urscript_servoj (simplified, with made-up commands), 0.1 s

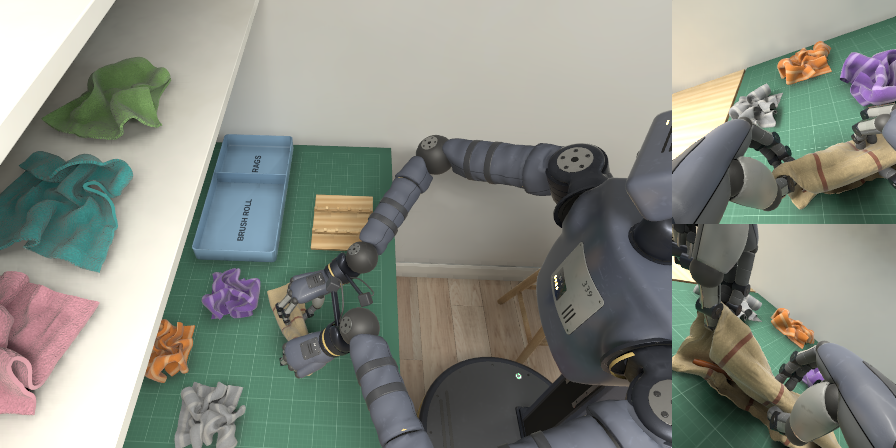R joints 62 39 -91 93 6 -34 81, 630 -91 814, 33 21 -92, 88 28 38, 26, tips 15 28 123, 24 69 125, 6 70 124, -10 40 61, -21 39 55. L joints 69 21 -87 92 32 -76 102, 607 20 855, 9 -22 -97, -94 -34 -1, 3, tips 16 -40 123, 23 -59 125, 7 -57 124, -10 -43 56, -22 -41 51. Torso joints 679. Base. Camera 513 447 1840, 3 -63 -78, -100 -4 0
right: servoj([1.0835, 0.6754, -1.5943, 1.6213, 0.1022, -0.5997, 1.4206])
right: rq_move(185)
right: set_thumb([0.015, 0.028, 0.123])
right: set_index([0.024, 0.069, 0.125])
right: set_middle([0.006, 0.070, 0.124])
right: set_ring([-0.010, 0.040, 0.061])
right: set_little([-0.021, 0.039, 0.055])
left: servoj([1.2109, 0.3733, -1.5219, 1.5986, 0.5540, -1.3243, 1.7728])
left: rq_move(247)
left: set_thumb([0.016, -0.040, 0.123])
left: set_index([0.023, -0.059, 0.125])
left: set_middle([0.007, -0.057, 0.124])
left: set_ring([-0.010, -0.043, 0.056])
left: set_little([-0.022, -0.041, 0.051])
set_torso([0.679])
set_base([0.000, 0.000, 0.0000])

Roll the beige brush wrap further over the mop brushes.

right: servoj([1.0791, 0.6783, -1.5927, 1.6223, 0.0976, -0.5977, 1.4219])
right: rq_move(196)
right: set_thumb([0.015, 0.030, 0.123])
right: set_index([0.024, 0.067, 0.125])
right: set_middle([0.006, 0.068, 0.124])
right: set_ring([-0.010, 0.040, 0.059])
right: set_little([-0.021, 0.040, 0.053])
left: rq_move(255)
left: set_thumb([0.016, -0.048, 0.120])
left: set_index([0.023, -0.054, 0.123])
left: set_middle([0.006, -0.054, 0.123])
left: set_little([-0.021, -0.041, 0.052])
set_base([0.000, 0.000, -0.0001])
